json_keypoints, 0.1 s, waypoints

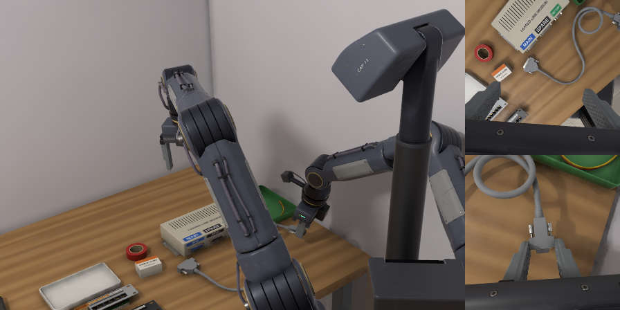R 562 148 59, 28 19 -94, 88 -45 17, 32. L 473 422 298, 5 -6 -100, -18 -98 5, 110. Camera -901 182 1030, 89 9 -45, 8 -100 -4
{"right": {"points": [528.2, 124.8, 172.0, 539.0, 159.9, 54.8, 584.8, 136.5, 63.6]}, "left": {"points": [466.3, 429.7, 418.0, 461.2, 358.2, 301.9, 484.5, 486.0, 295.0]}}

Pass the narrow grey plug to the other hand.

{"right": {"points": [522.0, 132.7, 243.0, 541.7, 160.7, 127.5, 560.3, 154.1, 130.9]}, "left": {"points": [470.8, 408.0, 434.8, 466.6, 350.8, 322.8, 505.5, 415.6, 314.1]}}
